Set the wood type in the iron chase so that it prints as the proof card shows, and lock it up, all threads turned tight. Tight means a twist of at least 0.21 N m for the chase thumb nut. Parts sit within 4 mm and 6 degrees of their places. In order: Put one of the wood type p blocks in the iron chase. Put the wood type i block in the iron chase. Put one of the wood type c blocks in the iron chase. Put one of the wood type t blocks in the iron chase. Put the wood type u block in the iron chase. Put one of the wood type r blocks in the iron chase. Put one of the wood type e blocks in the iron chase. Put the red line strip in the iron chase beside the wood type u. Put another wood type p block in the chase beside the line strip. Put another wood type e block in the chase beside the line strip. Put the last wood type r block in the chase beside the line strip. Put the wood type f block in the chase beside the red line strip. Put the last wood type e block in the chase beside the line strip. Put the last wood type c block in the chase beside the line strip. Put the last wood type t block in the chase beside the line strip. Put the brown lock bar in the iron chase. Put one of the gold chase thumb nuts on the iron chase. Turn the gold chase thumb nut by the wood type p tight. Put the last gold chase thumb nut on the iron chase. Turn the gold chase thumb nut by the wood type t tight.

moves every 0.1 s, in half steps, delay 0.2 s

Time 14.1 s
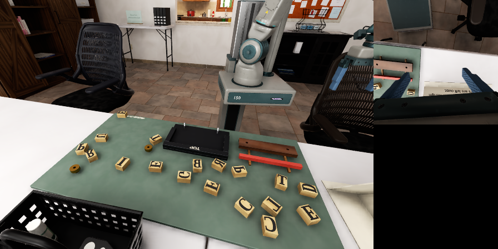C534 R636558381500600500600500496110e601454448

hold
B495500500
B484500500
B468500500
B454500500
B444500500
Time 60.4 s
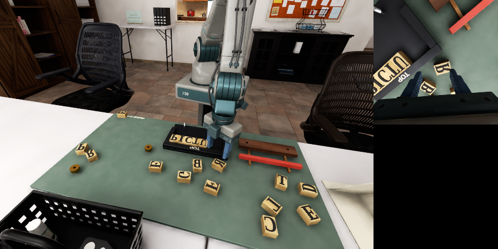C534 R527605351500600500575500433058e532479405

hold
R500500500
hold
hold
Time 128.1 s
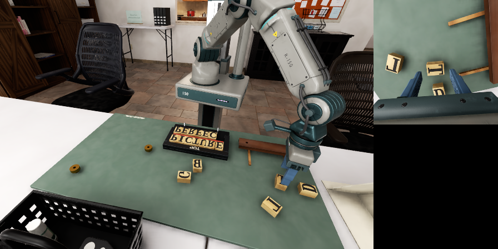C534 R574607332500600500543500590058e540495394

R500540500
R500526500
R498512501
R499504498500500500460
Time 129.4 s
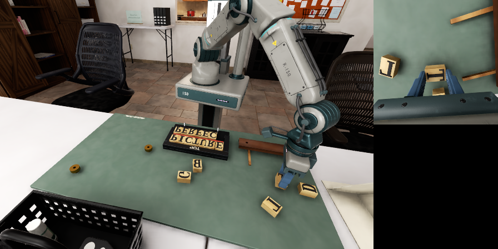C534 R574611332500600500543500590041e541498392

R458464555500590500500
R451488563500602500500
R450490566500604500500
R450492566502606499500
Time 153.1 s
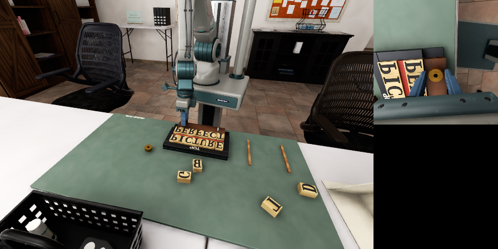C534 R497608404500600499499501600038e497465428

R500500500500376500500
R500500500500376500500
R500500500500402500462
R499500498500448500500
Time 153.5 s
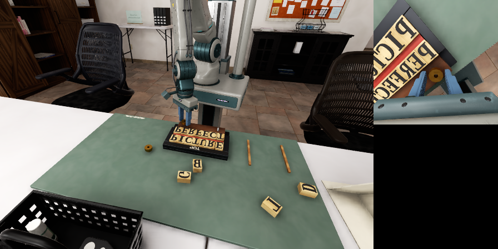C534 R497608404500600499421500562038e491466431

hold
hold
R500500500500528500500
R500500500500576500500
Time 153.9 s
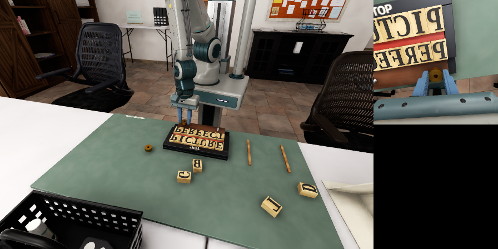C534 R497608404500600499405500532029e488466432

R500500500500612500500
R500500500500624500500
R500500500500626500500
R500500500500626500500
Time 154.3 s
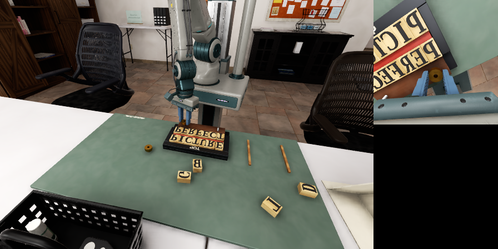C534 R497608404500600500437500577029e494465430

R500500500500626500500
R500500500500626500500
R500500500500626500500
R500500500500626500500
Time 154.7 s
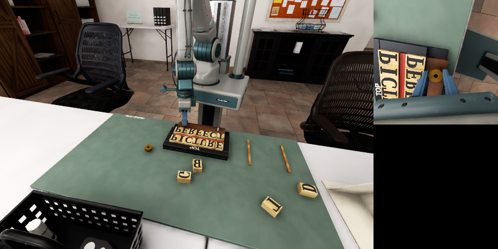C534 R497608404500600500521500598029e500465427

R500500500500626500500e531500489
R500500500500624500500
R500500500500624500500
R500500500500626500500
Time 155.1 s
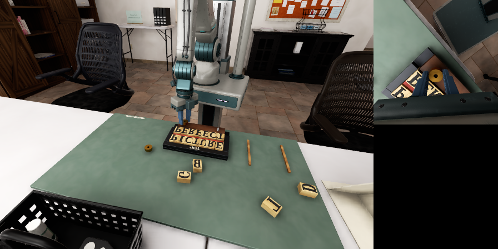C534 R497608404500600500590500544029e506465425

R500500500500626500500
R500500500500626500500
R500500500500626500500
R500500500500626500500
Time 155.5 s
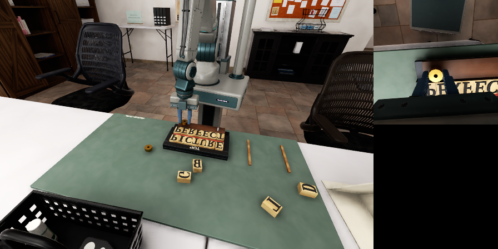C534 R497608404501600500591499457029e510465423

R500500500500624500500
R500500500501624502500
R500500500501626502500
R499500503500626500500e548510482
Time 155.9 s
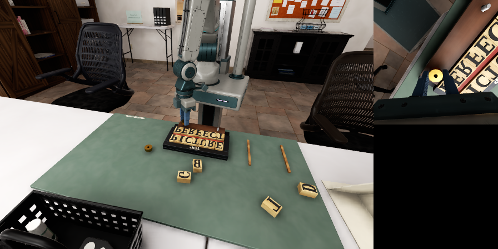C534 R497608404501600500523500403029e517466421

R499500503500626500500
R499500503500626500500
R499500503501626502500
R499500503501624502500
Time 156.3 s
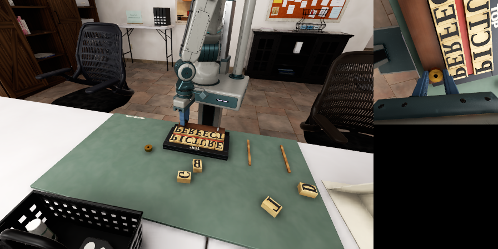C534 R497608404501600500438500421029e527468417

R499500503501624502500
R499500503500626500500
R499500503500600500500
R499500503501552502500
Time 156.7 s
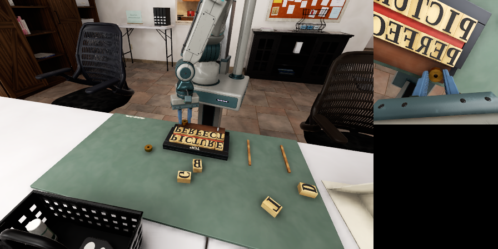C534 R497609404501600500401501488029e533470415

hold
hold
hold
R499500503500500500510
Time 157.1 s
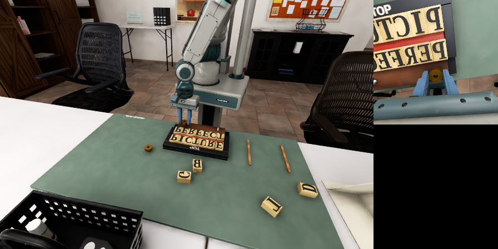C534 R497609404500600500406500533029e538472413

R499500503500500500509
hold
hold
R500500500501472502500
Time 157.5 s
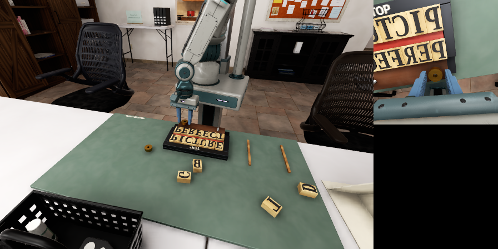C534 R497609404501600500406501533038e537472413

R500500500500424500500
R500500500502388499500
R500500500502376499500
R502500499500374500500e461486514
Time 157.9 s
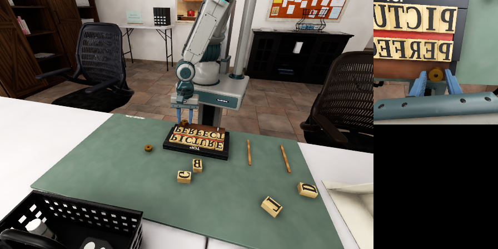C534 R497609404500600500401500489038e533470415

R500500500499374498500
R498500501500374500500
R499498498500374500500
R500498500500374500500
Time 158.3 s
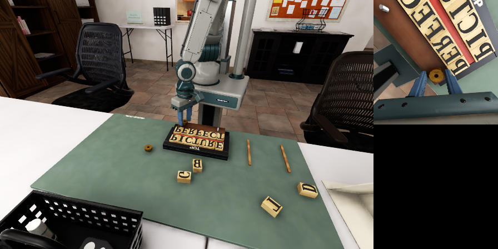C534 R497609404500600500438500422038e527468417

R500500500500374500500
R500500500502374499500
R500500500502374499500
R500500500500374500500
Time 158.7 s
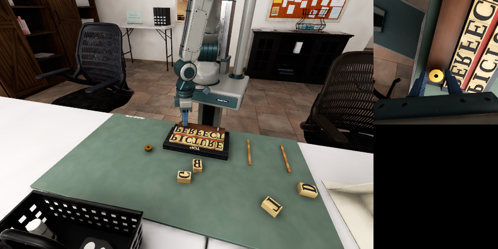C534 R497608404500600500533500406038e516465421

R500500500500374500500
R500500500500374500500
R500500500500374500500
R500500500500376500500
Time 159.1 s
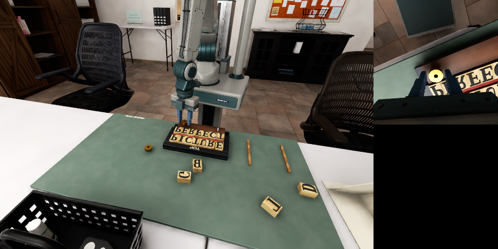C534 R497608404500600500591500457038e511465423

R500500500500376500500
R500500500500376500500
R498500501500374500500
R500500500500374500500
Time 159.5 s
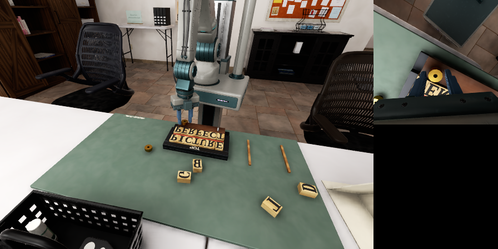C534 R497608404500600499590500544038e505465425

R500500500501374502500
R500500500501376502500
R500500500500376500500e478502510
R500500500500376500500
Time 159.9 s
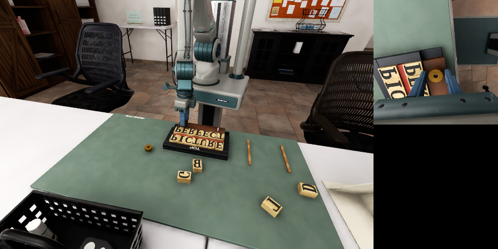C534 R497608404500600500510500599038e499465427

R500500500500374500500
R500500500500374500500
R498500501500374500500
R498500501500402500462
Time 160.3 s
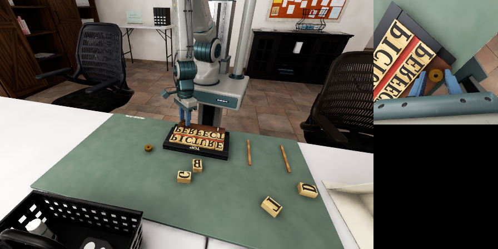C534 R497608404500600499429500570038e493466430

R500500500500450500500
R500500500500486500500
hold
R500500500500528500500
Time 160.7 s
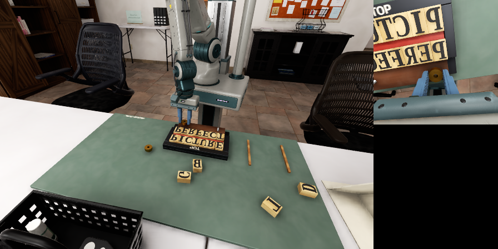C534 R497608404500600499405500532029e489466432

R500500500500576500500
R500500500500612500500
R500500500500626500500
R500500500500626500500
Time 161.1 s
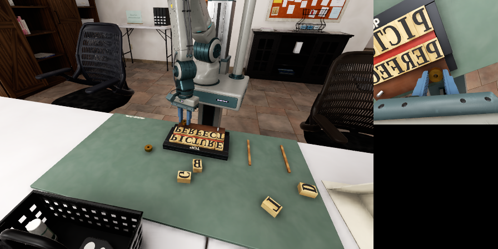C534 R497608404500600499428500570029e493466430

R500500500500626500500
R500500500500626500500
R500500500500626500500
R500500500500626500500
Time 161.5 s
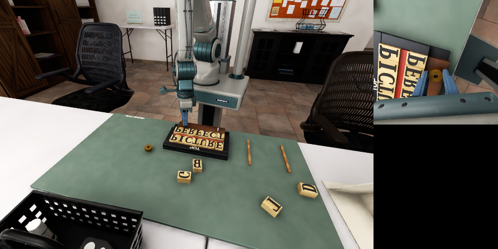C534 R497608404500600500499500600029e498465428

R500500500500626500500
R498500501500624500500e528498488
R498500501498624501500
R498500501498626501500
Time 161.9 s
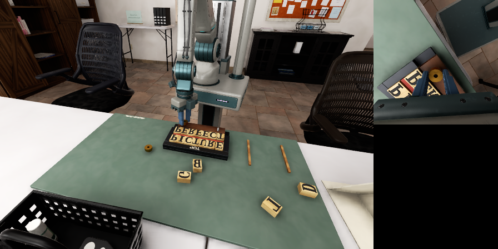C534 R497608404500600500584500554029e504465425

R499500503500626500500
R501500502500626500500
R501500502500626500500
R501500502500624500500
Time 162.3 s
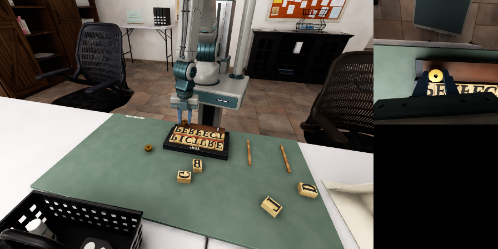C534 R497609404500600500598500479029e508465424

R501500502500624500500
R499500503500626500500
R499500503500626500500
R499500503500626500500
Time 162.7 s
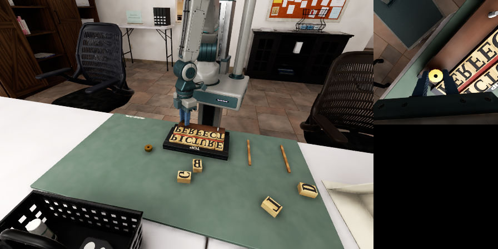C534 R497609404500600500534500406029e515466421

R499500503500626500500
R499500503500626500500e550512481
R499500503500624500500
R499500503500624500500
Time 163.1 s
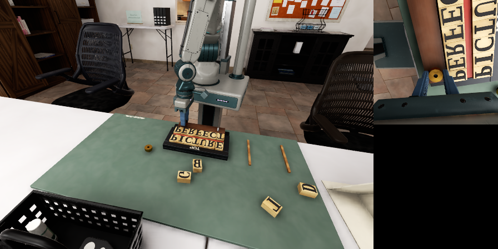C534 R497609404500600500447500415029e524467418

R499500503500626500500
R499500503501626502500
R499500503503626501500
R499500503500600500500
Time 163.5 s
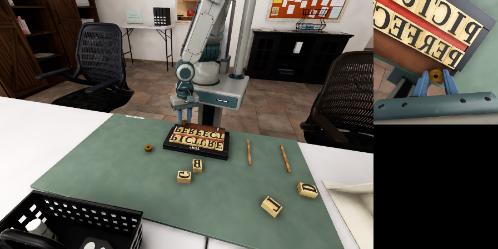C534 R497609404501600500401501488029e533470414

R499500503500552500500
hold
hold
hold
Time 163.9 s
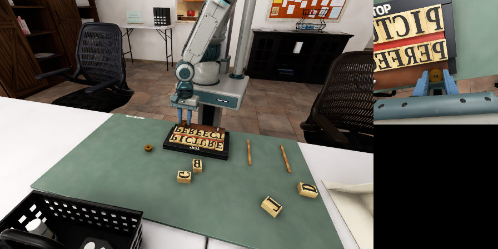C534 R497609404501600500406501533029e537472413

R499500503503498501510
R499500503503498501509
R499500503500498500500
R500500500
R500500500500474500500e498498501
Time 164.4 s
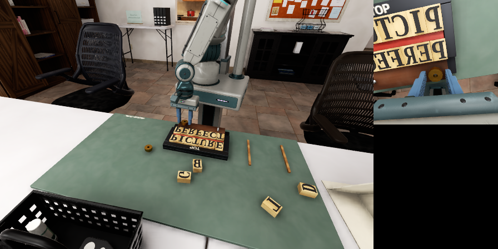C534 R497609404500600501406500533038e538473413

R502500499500428500500
R500500500500392500500
R498498501500378500500
R500498500500376500500
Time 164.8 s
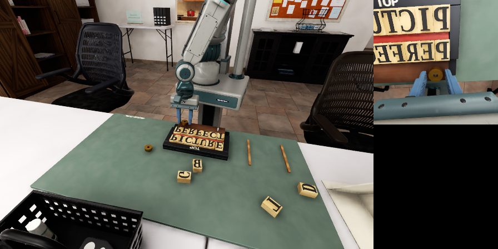C534 R497609404500600500400500501038e534471414

R502500499500376500500
R500500500500378500500
R498500501502378499500
R500500500502378499500
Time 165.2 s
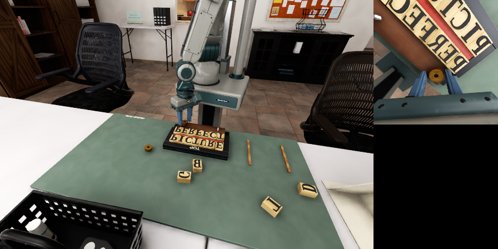C534 R497609404500600500435500424038e525467418

R499500498500378500500
R500500500500378500500
R500500500500378500500
R500500500500378500500
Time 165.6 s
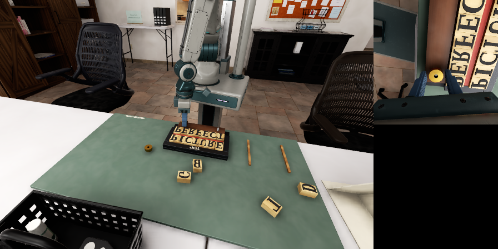C534 R497609404500600500506500400038e518466420

R498500501500378500500
R500500500502378499500
R500500500502378499500
R500500500500378500500
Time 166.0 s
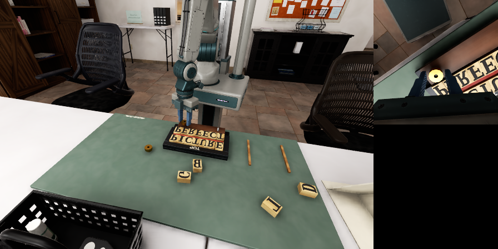C534 R497609404500600500586500450038e510465423

R500500500500378500500
R500498500500378500500
R500500500500378500500
R500500500500380500500
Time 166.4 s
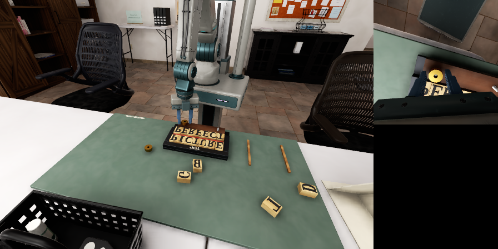C534 R497609404500600500597500524038e506465424

R500500500500380500500
R500500500500378500500e484500509
R498500501500378500500
R500500500500378500500
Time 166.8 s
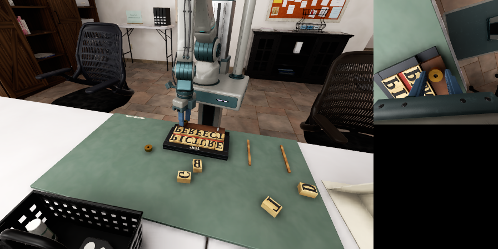C534 R497609404500600500535500594038e500465427

R500500500500378500500
R500500500500378500500
R500500500500378500500
R500500500500378500500
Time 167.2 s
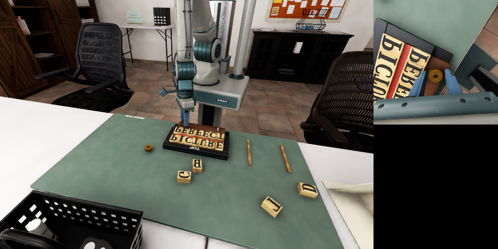C534 R497609404500600500460501592038e497465428

R500500500500378500500
R500500500500396500500
R500500500500426500500
R500500500500456500462
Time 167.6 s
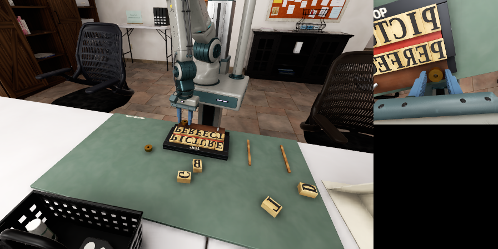C534 R497608404500600500402500518038e487467432

hold
hold
hold
R500500500499528498500
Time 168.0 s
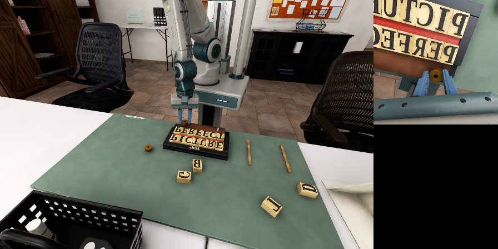C534 R497608404500600500400500491027e485467433

R500500500499574498500
R500500500500612500500
R500500500500626500500
R500500500500626500500
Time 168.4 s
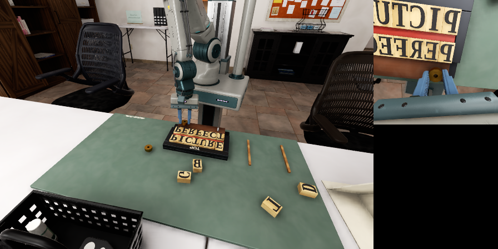C534 R497608404500600499401501514027e487467432

R500500500500626500500e538494484
R500500500500626500500
R500500500500626500500
R500500500500626500500
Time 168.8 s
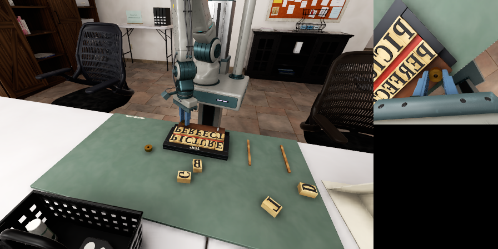C534 R497609404500600499459501591027e497465428

R500500500500626500500
R500500500500626500500
R498500501500624500500
R498500501500624500500
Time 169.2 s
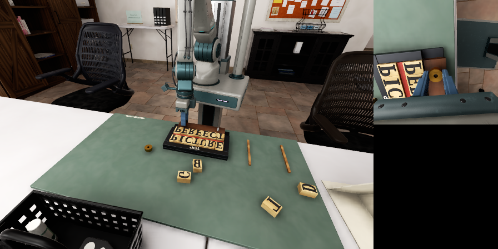C534 R497609404500600500546500589027e502465426

R499500503500626500500
R499500503500626500500
R499500503500626500500e529500490
R499500503500626500500
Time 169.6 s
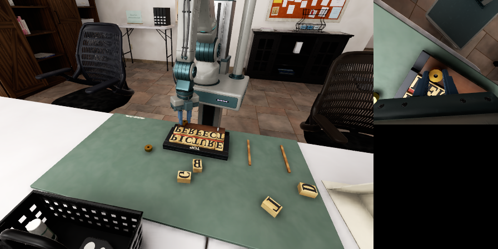C534 R497609404500600500598500520027e507465424

R499500503500626500500
R499500503500626500500
R499500503500626500500
R499500503500626500500
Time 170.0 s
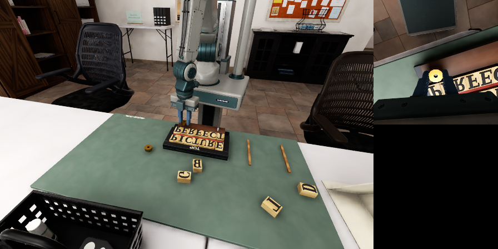C534 R497609404501600500576500435027e512465422

R499500503501626502500
R499500503501624502500
R499500503500626500500
R499500503500598500500
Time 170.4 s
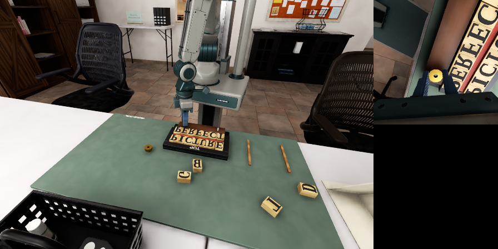C534 R497609404500600500497500400027e520467419

R499500503500550500500e526506489
R499500503501514502500
hold
hold
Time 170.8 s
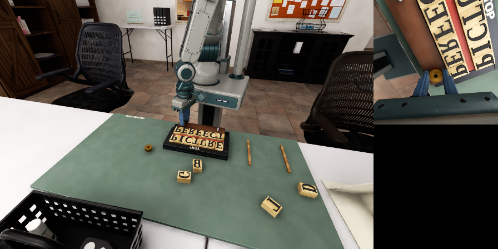C534 R497609404501600500444500417027e525468417

hold
R499500503500542500500
R499500503500588500500
R499500503500610500500
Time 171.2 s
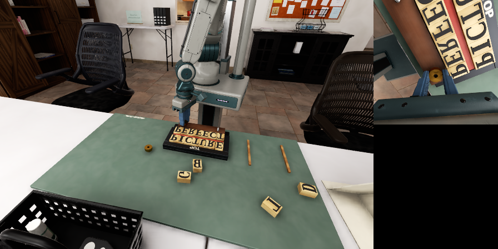C534 R497609404500600500442500418027e526468416

R499500503500612500500
R499500503500612500500
R499500503500608500500
R499500503500590500500
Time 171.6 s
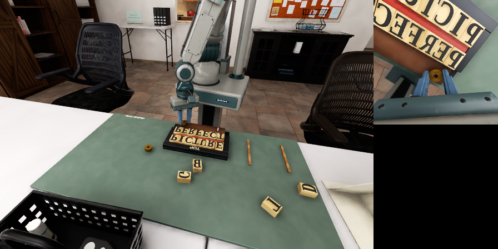C534 R497609404501600500402501482027e533471414

R499500503502572499500
R499500503502556499500
R499500503501548502500e524512493
R499500503501544502500
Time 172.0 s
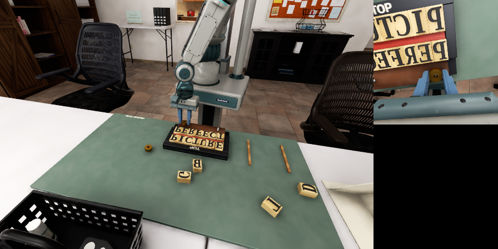C534 R497609404501600500408501540027e538473412

R498500501501538502500
R500500500500524500500
R498500501
hold
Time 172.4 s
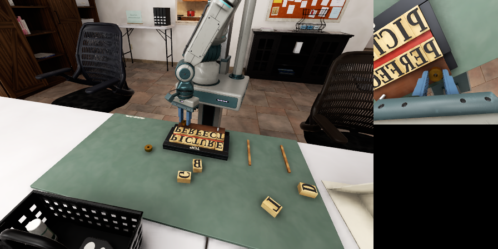C534 R497609404500600500421500561029e541475411

hold
R498500501500502500510
hold
hold
